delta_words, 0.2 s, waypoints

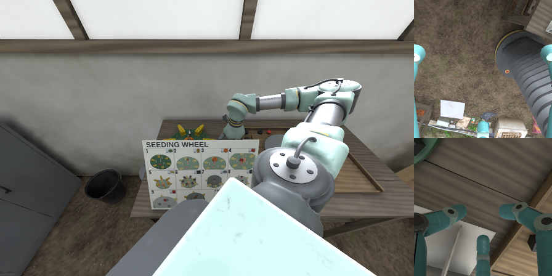R 122 530 453, 0 100 1, 99 0 -11, 46, tips 0 -31 146, 27 15 147, -26 15 146. L -484 238 76, 0 100 0, 64 0 77, 142, tips 0 82 147, 71 -41 147, -71 -41 147. Base. Head -50 46. Camera 1447, 0 72 69, 100 0 0

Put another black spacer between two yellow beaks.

R right 88 down 4 near 13 cw 8t500500500i500500500m500500500 L right 0 B500500500
